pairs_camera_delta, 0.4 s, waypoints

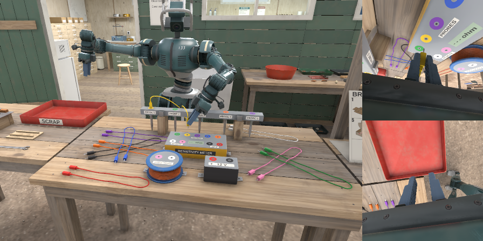R -547 -274 1340, -17 90 41, 9 -40 91, 26. L 39 4 1027, -55 78 31, 6 40 -91, 12. Base. Camera 539, 0 -92 -40

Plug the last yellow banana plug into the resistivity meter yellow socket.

R: position x=+0 y=+0 z=+0 rotation rx=+0.1 ry=+0.1 rz=-0.1 | L: position x=+1 y=+18 z=+5 rotation rx=-0.1 ry=-3.5 rz=+0.3 grip=-11
